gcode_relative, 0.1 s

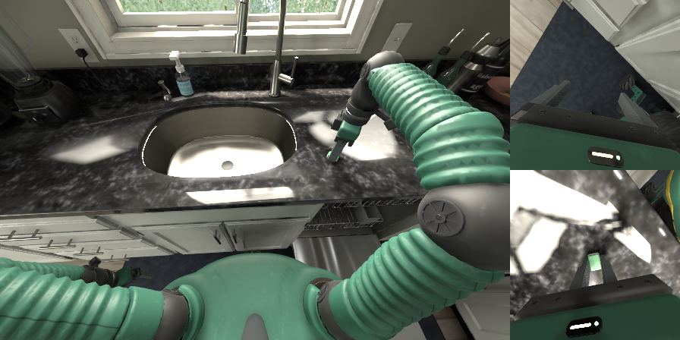R 462 -283 933, 0 0 -100, -84 54 0, 24. L 148 476 550, 0 -1 -100, 48 -88 0, 110. Base. Camera 104 -2 1364, 58 -3 -82, -5 -100 0

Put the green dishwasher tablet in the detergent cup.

T1 G91 G1 X-0.1 Y1.0 Z1.6 A-0.1 B-0.4 C0.0 S18.7
